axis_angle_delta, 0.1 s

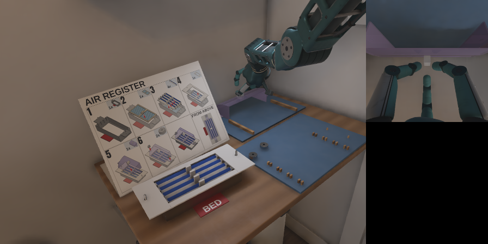R 693 -128 97, 69 15 -71, 17 92 36, 28, tips 0 -22 152, 19 11 152, -19 11 152. Base. Camera -157 422 525, 83 -27 -49, -37 -92 -12

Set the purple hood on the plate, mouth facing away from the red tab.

position: 0.8 0.1 -1.1; rotation: -0.08 0.47 -0.88 0.1; gripper: 2.8; thumb: 0.0 0.0 0.0; index: 0.0 0.0 0.0; middle: 0.0 0.0 0.0
base: 0.0 0.0 0.0
